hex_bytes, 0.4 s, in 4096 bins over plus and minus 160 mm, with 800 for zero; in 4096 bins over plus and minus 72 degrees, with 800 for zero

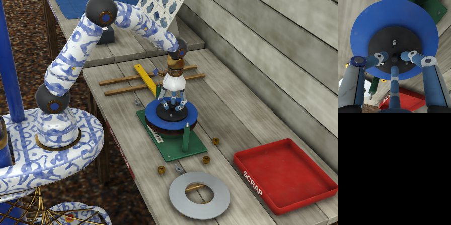R 68 927 1263, 0 100 0, 92 0 40, 31, tips 0 -24 146, 20 12 146, -20 12 146. Base. Camera 1063, 4 61 79, 100 -6 0

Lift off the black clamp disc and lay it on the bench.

8027FC865800800800EB880089E7D47617A27C78B37AB7C2800800800
